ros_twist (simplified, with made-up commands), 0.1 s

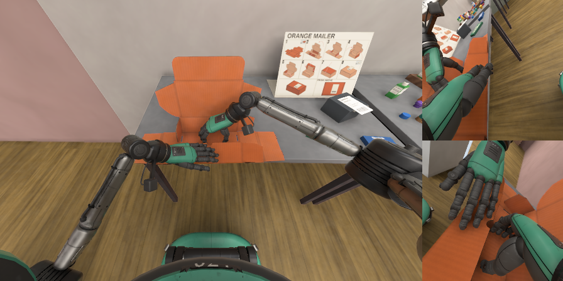R 498 -16 797, 2 0 -100, 0 100 0, 62, tips 14 10 124, 20 86 125, 4 89 125, -12 89 121, -27 89 109. L 383 75 782, 8 -6 -100, -31 95 -8, 29, tips 55 -104 74, 27 -143 96, 5 -153 102, -18 -146 96, -40 -124 85. Base. Head 0 43. Camera 145 0 1256, 62 0 -79, 0 -100 0

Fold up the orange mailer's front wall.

right_twist: {linear: {x: 0.000, y: 0.000, z: 0.000}, angular: {x: 0.00, y: 0.00, z: 0.00}}
right_gripper: {position: 0.066}
right_thumb: {thumb_x: 0.000, thumb_y: 0.000, thumb_z: 0.000}
right_index: {index_x: 0.000, index_y: 0.000, index_z: 0.000}
right_middle: {middle_x: 0.000, middle_y: 0.000, middle_z: 0.000}
right_ring: {ring_x: 0.000, ring_y: 0.000, ring_z: 0.000}
right_little: {little_x: 0.000, little_y: 0.000, little_z: 0.000}
left_twist: {linear: {x: -0.022, y: -0.038, z: 0.127}, angular: {x: -0.14, y: -0.03, z: 0.11}}
left_gripper: {position: 0.029}
left_thumb: {thumb_x: 0.000, thumb_y: 0.000, thumb_z: 0.000}
left_index: {index_x: 0.000, index_y: 0.000, index_z: 0.000}
left_middle: {middle_x: 0.000, middle_y: 0.000, middle_z: 0.000}
left_ring: {ring_x: 0.000, ring_y: 0.000, ring_z: 0.000}
left_little: {little_x: 0.000, little_y: 0.000, little_z: 0.000}
cmd_vel: {linear: {x: 0.000, y: 0.000}, angular: {z: 0.00}}
head: {pan: 0.00, tilt: 0.00}
